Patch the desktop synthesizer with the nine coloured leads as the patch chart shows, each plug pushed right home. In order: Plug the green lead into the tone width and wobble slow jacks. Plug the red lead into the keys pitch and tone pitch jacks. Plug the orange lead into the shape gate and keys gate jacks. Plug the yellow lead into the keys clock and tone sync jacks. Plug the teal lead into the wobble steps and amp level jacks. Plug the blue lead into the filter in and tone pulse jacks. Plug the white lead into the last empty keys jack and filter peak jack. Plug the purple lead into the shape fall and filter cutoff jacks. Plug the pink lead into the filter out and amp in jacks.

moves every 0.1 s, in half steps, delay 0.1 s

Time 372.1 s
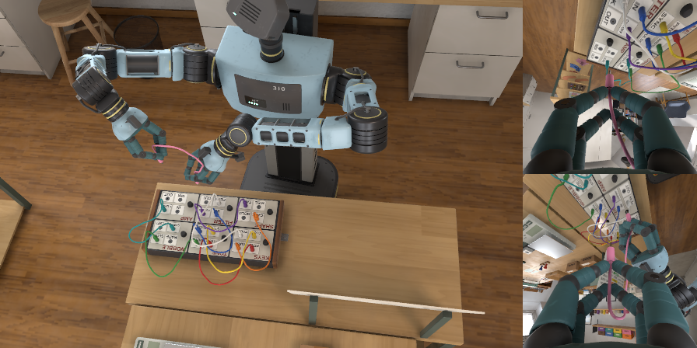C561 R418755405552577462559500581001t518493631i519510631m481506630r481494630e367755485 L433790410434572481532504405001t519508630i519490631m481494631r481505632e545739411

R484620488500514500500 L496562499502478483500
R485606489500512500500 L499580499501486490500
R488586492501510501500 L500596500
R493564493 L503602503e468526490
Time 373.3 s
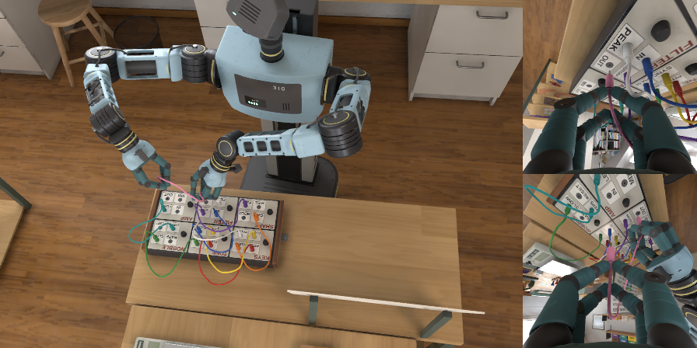C561 R413784402547577458567499574001t518493631i519510631m481506630r481494630e363766493 L432817409446580473546502411001t519508630i519490631m481494631r481505632e531744410

L500504500502500489500
L499506501506500484500
L499508501506500484500
L500510503
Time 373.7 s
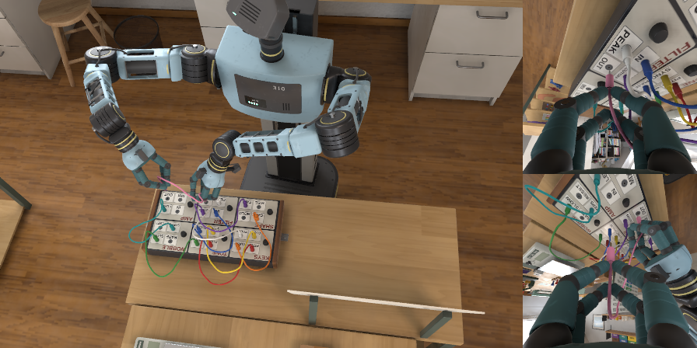C561 R413784402547577458567499574001t518493631i519510631m481506630r481494630e363766493 L431818409451584475546501411001t519508630i519490631m481494631r481505632e529744411

L502512504
L502510504
hold
hold
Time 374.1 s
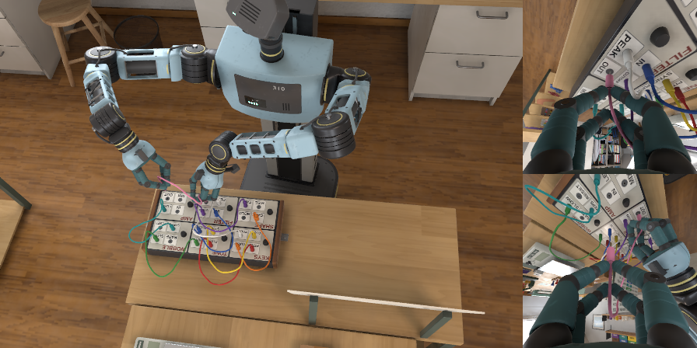C561 R413784402547577458567499574001t518493631i519510631m481506630r481494630e363766493 L431820409454586476546500411001t519508630i519490631m481494631r481505632e527745411

hold
L503508500
L503514500
L503522500
L501526501
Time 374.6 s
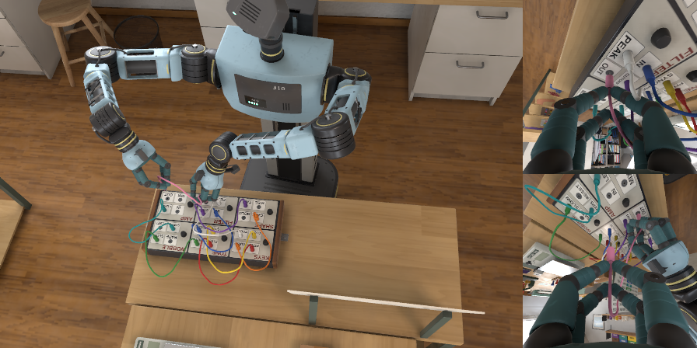C561 R413784402547577458567499574001t518493631i519510631m481506630r481494630e363766493 L431822409454586476546500411001t519508630i519490631m481494631r481505632e527746410

L500528500e486508501
L500528500
L501526499t500495498i500508497m500510495r500489495
Lt500496499i500507498m500509496r500490496
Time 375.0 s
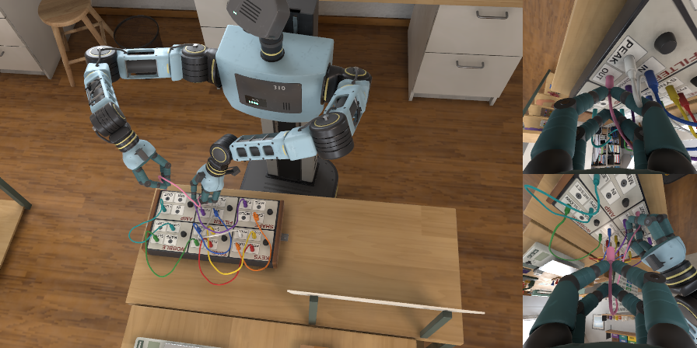C561 R413784402547577458567499574001t518493631i519510631m481506630r481494630e363766493 L431824409454586476546500411001t518508630i519491630m481494631r481505632e526746411

hold
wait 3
L501506501t501497499i500505498m500507496r500493496
L506492503t501506501i500496500m500496499r500504499
L513474506t501515501i500487501m500484500r500516499
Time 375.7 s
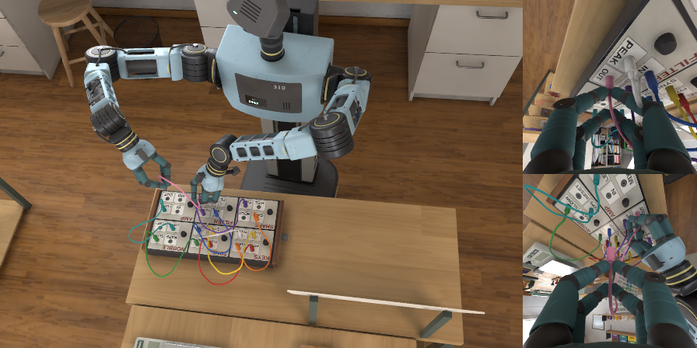C561 R413784402547577458567499574001t518493631i519510631m481506630r481494630e363766493 L431824409454586476546500411002t518508630i519490630m481494632r481506632e526746411

R501502501 L522450512t500517501i500484501m500481500r500520500
R503518503 L533420520t500514500
R503538503 L544398523t500508500r500509500
R501564501 L544378523t500502500
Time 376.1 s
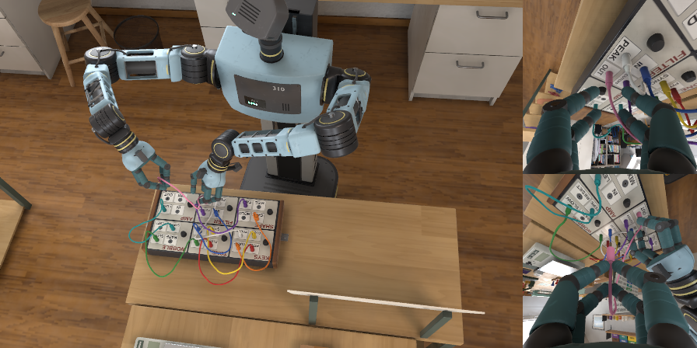C561 R413785401547577458567499574001t518493631i519510631m481506630r481494630e363767493 L434818410454586476546500411032t519525631i519477631m481478631r481522632e530743411

R501584501 L538368518t500499500
R501596501 L532366510e551460522
R503600503e499518513 L531374499500502500500
R501598501e499514510 L553400481499504501500
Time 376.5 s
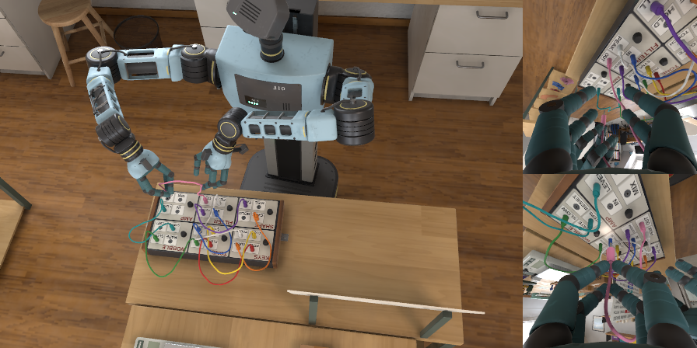C561 R413799401548577458567499574001t519493631i519510631m481506630r481494630e363771496 L441795413454585476546500411036t519526631i519474631m481474631r481526631e542734415

R503590503 L580432465499508504500
R503576503 L608462450497510506500
R504560501 L625480440498512509500
R503538503 L633488434496512507500
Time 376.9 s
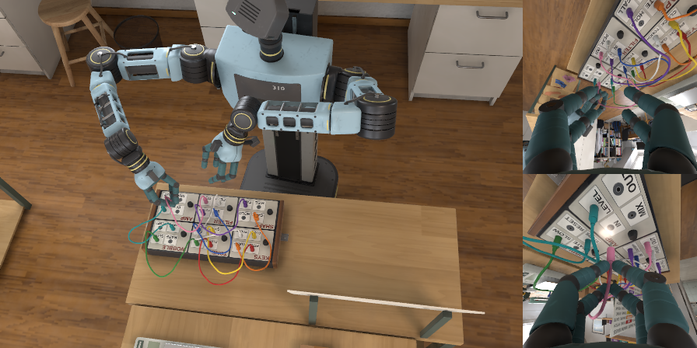C561 R413814401548577458567499574001t519493631i519510631m481506630r481494630e363773497 L453783408451584477543500410036t519526631i519474631m481474631r481526631e560737415

L636492434496512507500
R500506503 L636494434496512507500
L636494434496512507500e628572543
L637494433497512506500
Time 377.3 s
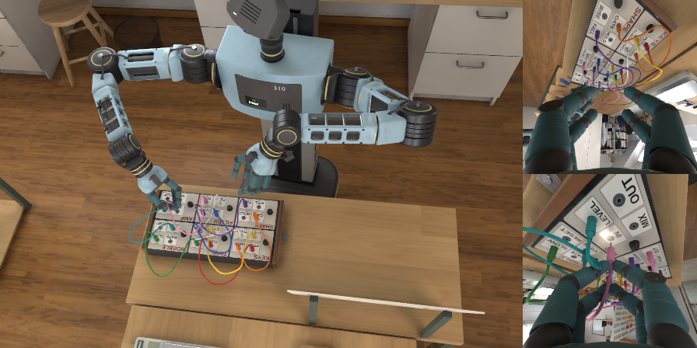C561 R413818401548577458567499574001t519493631i519510631m481506630r481494630e363773497 L475782397445581479536500407036t519526631i519474631m481474631r481526631e583749419

L637494433497512506500
L637496433497512506500
L634494436496512507500
L629494439496512507500
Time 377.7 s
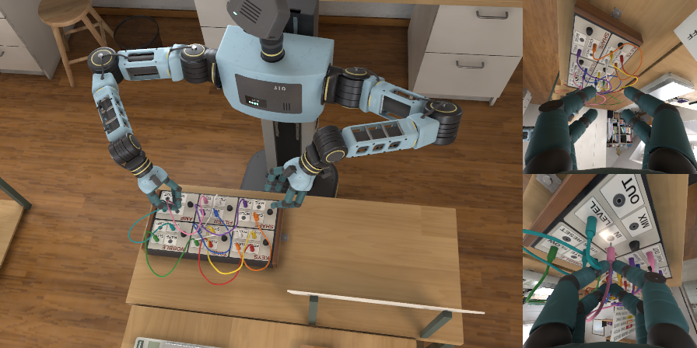C561 R413818401547577458567499574001t519493631i519510631m481506630r481494630e363773497 L496781386440578482529500404036t519526631i519474631m481474631r481526631e598760428

L618496445496512507500
L597496453497510506500
L573498464
L546498479499504501500
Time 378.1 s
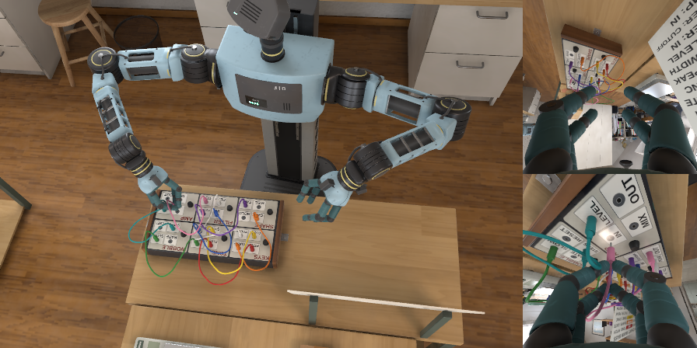C561 R413817401547577458567499574001t519493631i519510631m481506630r481494630e363773497 L513780378435575484524500403036t519526631i519474631m481474631r481526631e603765433

hold
hold
L503498500
hold
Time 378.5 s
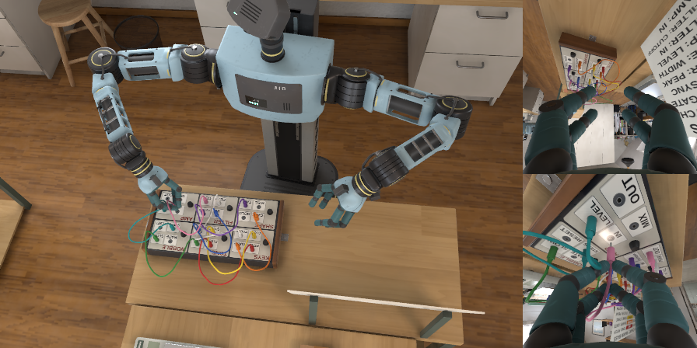C561 R413818401547577458567499574001t519493631i519510631m481506630r481494630e363773497 L519780375435574485522500402036t519526631i519474631m481474631r481526631e604766435

hold
hold
hold
R499498501 L497498503
hold
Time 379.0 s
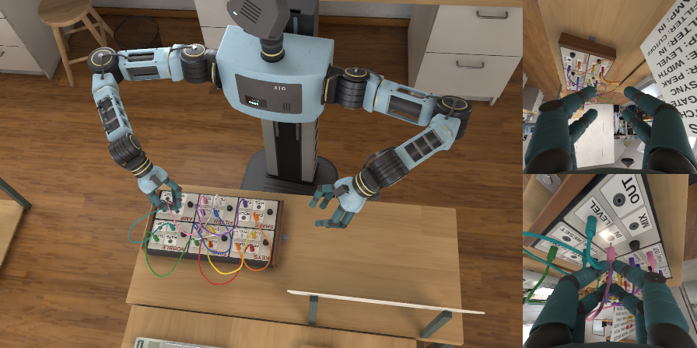C561 R413818401547577458567499574001t519493631i519510631m481506630r481494630e363773497 L519780375435574485522499402036t519526631i519474631m481474631r481526631e604766435

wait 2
R500500503
L500500503
hold
R500502503500500503500
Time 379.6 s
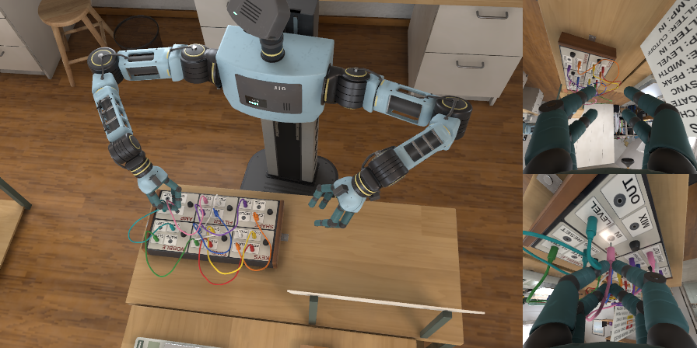C561 R413818401547577458567499574001t519493631i519510631m481506630r481494630e363773497 L518780375435574485522499402036t519526631i519474631m481474631r481526631e604766435

R502504504500500508500
R504510504500500508500
R504514504
R503512503500500503500
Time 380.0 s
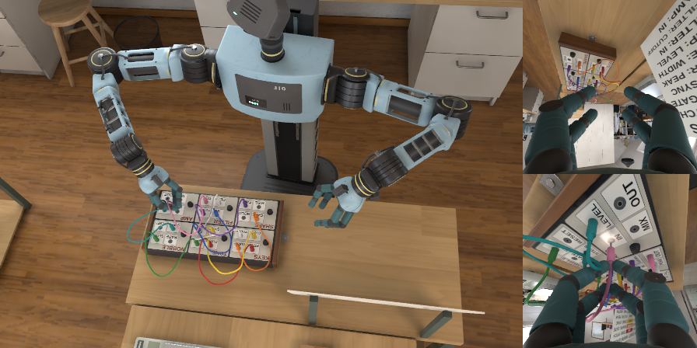C561 R413819402544579458567501574001t519493631i519510631m481506630r481494630e363773497 L518780375435574485522499402036t519526631i519474631m481474631r481526631e604766435

R500508503
hold
hold
hold
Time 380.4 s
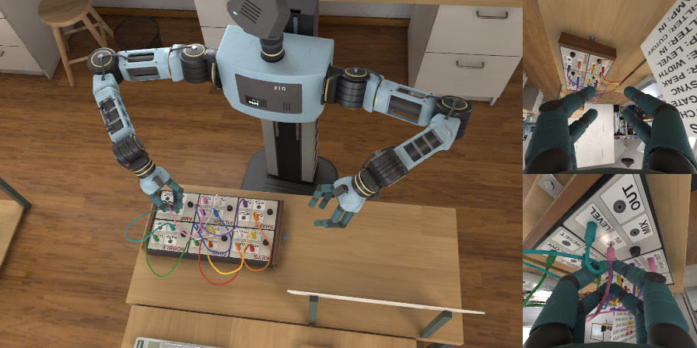C561 R413820402544579458567502574001t518493631i519510631m481506630r481494630e363773497 L518780375435574485522499402036t519526631i519474631m481474631r481526631e604766435

hold
R500508500
R500514500
R501522501
R501526501
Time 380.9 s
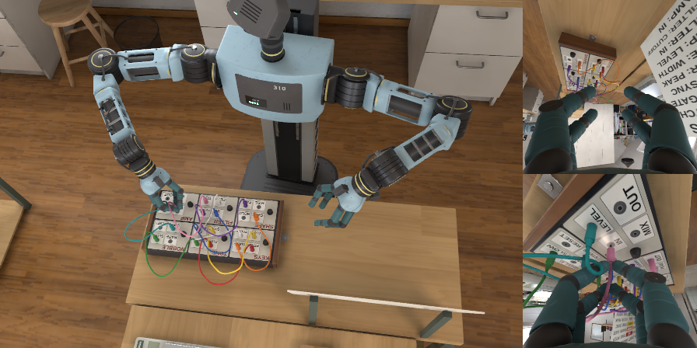C561 R413821402544579458567502574001t518493631i519510631m481506630r481494630e363774496 L519780375435574485522499402036t519526631i519474631m481474631r481526631e604766435

R500528500
R500530500
R500528500
Rt501508497i500488495m500491496r500509495
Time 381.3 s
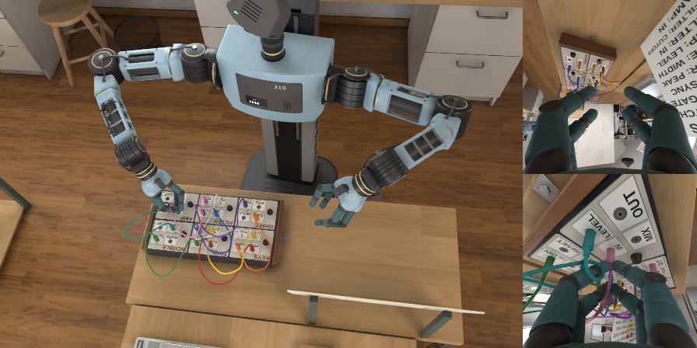C561 R413823402544579458568502574001t518493630i519510630m481506630r481494630e363774496 L519780375435574485522499402036t519526631i519474631m481474631r481526631e604766435

Rt501505498i500492497m500495497r500506497
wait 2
R500506503500500500500t501503499i500494498m500497498r500503498
R499494504t501492501i500505501m500508501r500492501
R492476512t501481501i500517501m500520501r500479501
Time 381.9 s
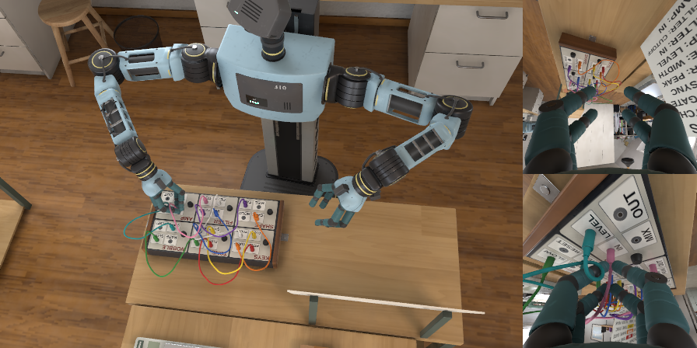C561 R413823402543580458568502574002t518492630i519510630m481507630r481494630e363774496 L519780375435574485522499402036t519526631i519474631m481474631r481526631e604766434

R484452518t500478500i500521501m500523501r500476501
R474422528t500481500
R471398535
R471380535t500498500m500504500
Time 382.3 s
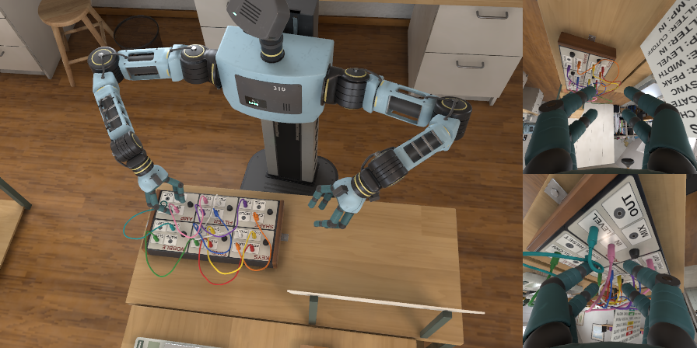C561 R410815404543579457568502573044t518469631i519529631m481528631r481472631e363773501 L518780375435574485522499402036t519526631i519474631m481474631r481526631e604766435

R474368528i500501500
R477364517
R473366508
R455378499
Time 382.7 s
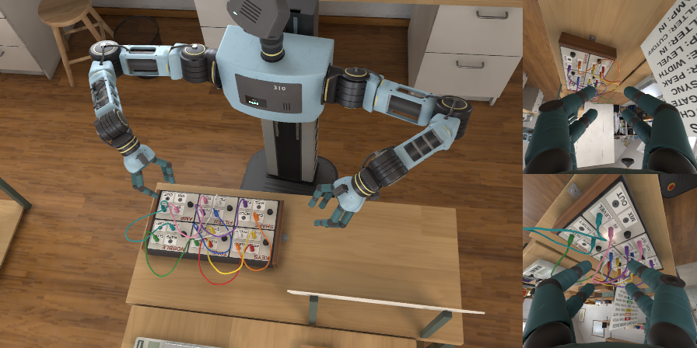C561 R406797408543579457568503573047t518468631i519531631m481531631r481469631e363772503 L518780375435574485522499402036t519526631i519474631m481474631r481526631e604766435

R430394493e503468476
R412412490e503470476
R405428489e503474476
R416444491
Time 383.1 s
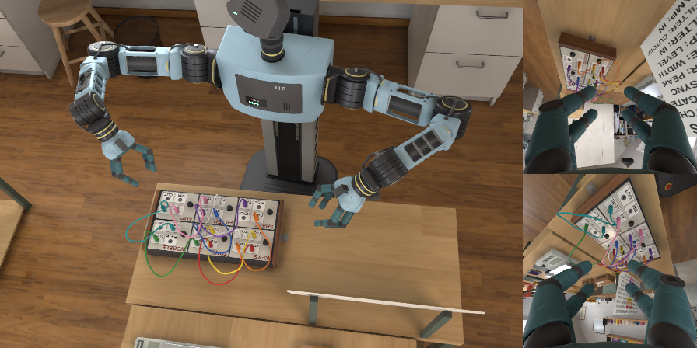C561 R395778407544579458568502574046t518469631i519531631m481531631r481469631e363766499 L518780375435574485522499402036t519526631i519474631m481474631r481526631e604766435

R433458493
R459474498
hold
hold
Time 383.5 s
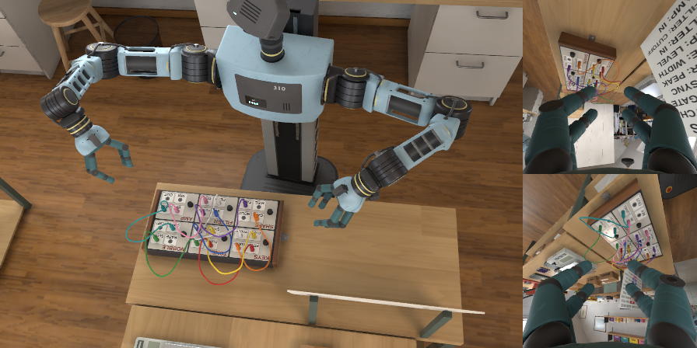C561 R385772406544579458567502574046t518469631i519531631m481531631r481469631e363765496 L518780375435574485522499402036t519526631i519474631m481474631r481526631e604766435

hold
hold
R501500501
hold
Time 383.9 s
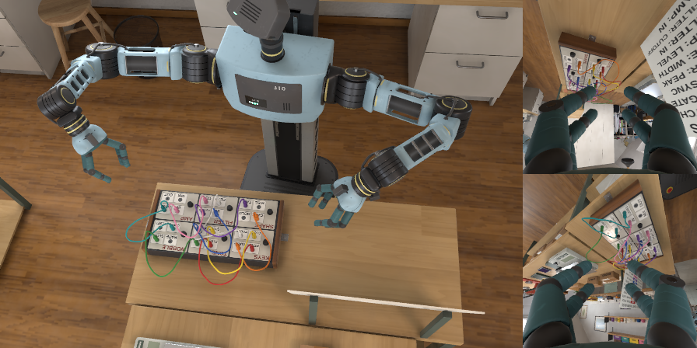C561 R384771406544579458568502574046t518469631i519531631m481531631r481469631e363764496 L518780375435574485522499402036t519526631i519474631m481474631r481526631e604766435

hold
hold
hold
hold
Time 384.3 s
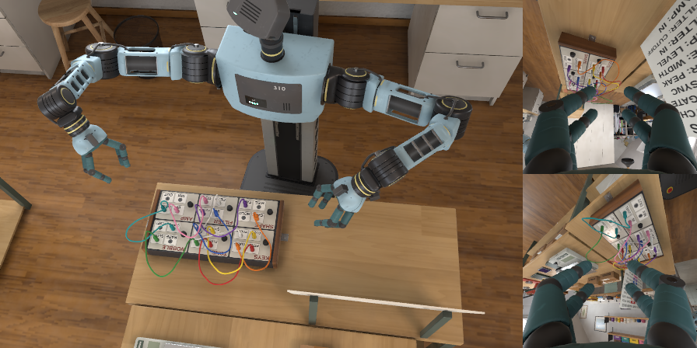C561 R384771406544579458568502574046t518469631i519531631m481531631r481469631e363765496 L518780375435574485522499402036t519526631i519474631m481474631r481526631e604766435

done
